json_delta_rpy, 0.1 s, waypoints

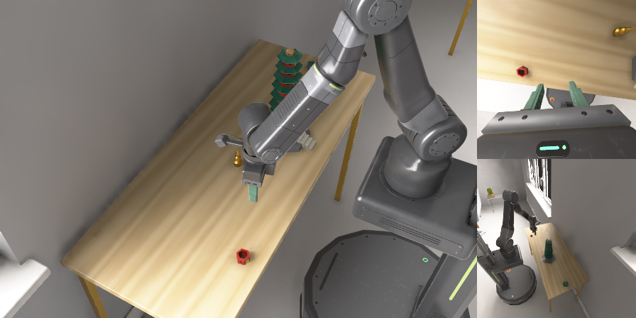R 397 226 850, 0 -1 -100, 23 -97 1, 50. Base. Camera 59 966 1852, 31 -60 -74, -89 -47 0

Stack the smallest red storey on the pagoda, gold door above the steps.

{"arm": {"position": {"x": -12.8, "y": 85.0, "z": -62.0}, "rotation": {"roll": 0.3, "pitch": 0.0, "yaw": 0.6}}, "base": {"forward": 0.4, "left": 0.2, "turn_left": 0.0}}
